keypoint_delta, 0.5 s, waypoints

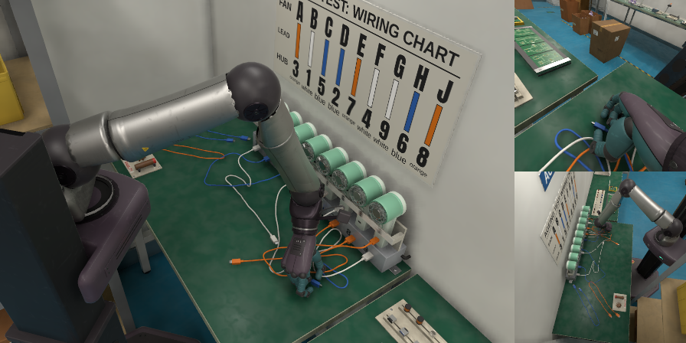R 150 898 618, 38 92 -11, -55 13 -82, 13, tips 17 27 107, 17 67 107, 6 44 75, -10 40 66, -22 39 59. Base. Camera 901, 1 66 75, 100 -1 0

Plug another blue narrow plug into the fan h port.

R489502485500500499500500499t500500500i500500500m500500500r500500501l501500501 B500500500
